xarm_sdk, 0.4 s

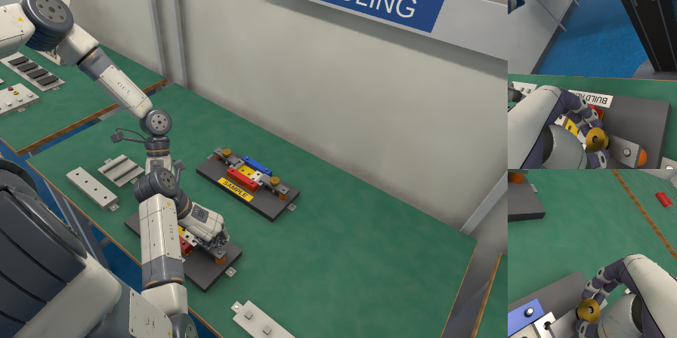R 416 -104 80, 0 0 -100, 51 -86 0, 22, tips 15 27 124, 24 64 126, 6 65 125, -10 43 56, -22 42 51. L 417 91 79, 0 0 -100, 70 72 0, 22, tips 16 -28 124, 24 -66 125, 6 -64 125, -10 -43 56, -22 -42 51. Base. Camera 74 -478 832, 58 42 -70, 62 -78 4
right.set_servo_cartesian([415.9, -104.0, 79.5, -179.8, -0.1, 30.3])
right.set_gripper_position(198)
right.move_thumb(14.6, 27.1, 124.0)
right.move_index(23.6, 63.8, 125.5)
right.move_middle(5.6, 65.2, 125.2)
right.move_ring(-9.9, 43.4, 55.8)
right.move_little(-21.8, 41.9, 51.2)
left.set_servo_cartesian([417.0, 91.1, 78.9, -180.0, 0.1, 135.8])
left.set_gripper_position(193)
left.move_thumb(15.8, -28.2, 123.9)
left.move_index(23.6, -65.8, 125.2)
left.move_middle(5.6, -64.3, 124.8)
left.move_ring(-10.4, -42.7, 55.9)
left.move_little(-21.9, -41.9, 51.0)
base.move(0.0, 0.0, 0.0)

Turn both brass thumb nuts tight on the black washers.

right.set_servo_cartesian([415.0, -104.2, 79.5, -180.1, 0.1, 29.8])
right.set_gripper_position(66)
right.move_thumb(16.9, 43.2, 119.5)
right.move_index(22.1, 54.7, 122.8)
right.move_middle(5.5, 57.4, 122.2)
right.move_ring(-10.0, 43.7, 55.5)
right.move_little(-21.4, 41.9, 51.2)
left.set_servo_cartesian([415.8, 89.9, 79.5, -179.7, 0.1, 134.9])
left.set_gripper_position(67)
left.move_thumb(14.8, -37.2, 121.9)
left.move_index(22.6, -59.8, 124.2)
left.move_middle(5.6, -60.3, 123.8)
left.move_ring(-10.6, -43.1, 55.7)
left.move_little(-21.4, -41.3, 51.6)
base.move(0.0, 0.1, 0.0)
